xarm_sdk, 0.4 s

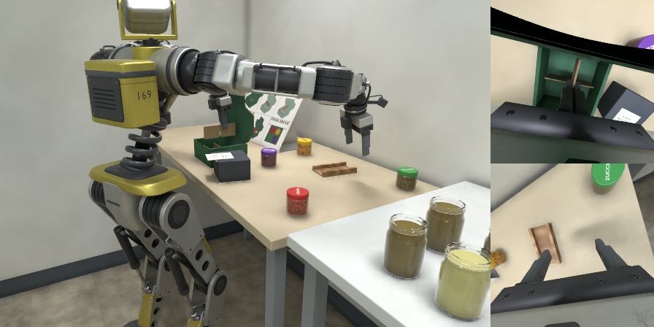R 449 -480 932, 29 -4 -96, -59 -79 -15, 83. L 416 43 936, 13 -6 -99, -44 -90 0, 2. Base. Camera -670 -822 1250, 77 54 -32, 57 -82 0
right.set_servo_cartesian([449.3, -479.5, 931.9, -171.2, -14.7, -39.2])
right.set_gripper_position(641)
left.set_servo_cartesian([416.5, 42.7, 935.6, -179.9, -8.3, -26.3])
left.set_gripper_position(14)
base.move(0.0, 0.0, 0.0)

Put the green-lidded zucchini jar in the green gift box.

right.set_servo_cartesian([479.5, -573.3, 928.0, -177.1, -18.4, -40.7])
left.set_servo_cartesian([416.5, 42.7, 935.7, -180.0, -8.3, -26.3])
left.set_gripper_position(0)
